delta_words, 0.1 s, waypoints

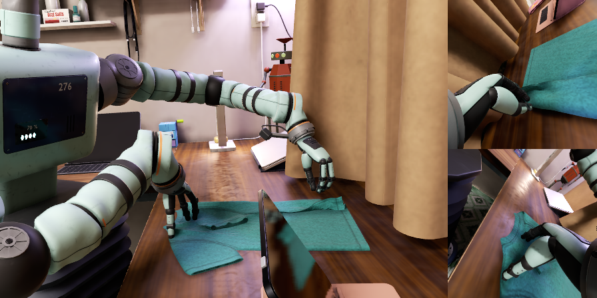R -109 310 729, 1 100 1, 35 -1 94, 75, tips 13 -2 106, 17 83 106, 3 87 105. L 197 277 821, 0 100 0, -63 0 78, 4, tips 13 -31 105, 17 -48 105, 3 -48 106. Base. Camera 1074, -1 21 98, 100 6 0

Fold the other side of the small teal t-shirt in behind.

R down 3 cw 1 close 18t500505500i500498500m501496501 L right 11 down 4 near 7 tipaway 0 open 1t500500500i500500500m500501500 B500500500
